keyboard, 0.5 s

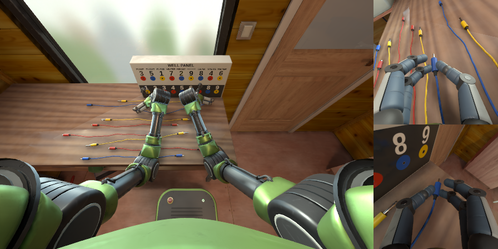R 141 582 571, 77 55 32, 57 -38 -73, 10, tips 0 -9 146, 12 24 147, -12 12 147. L -298 585 506, -84 54 -4, 21 38 90, 10, tips 0 9 145, 12 -24 146, -12 -13 148. Base. Head 0 56. Camera 638, 0 83 55, 100 0 0

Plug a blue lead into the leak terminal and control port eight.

R> r19 s23 i1 q18 j9 x10 L> d101 r41 w1 e24 l3 x10
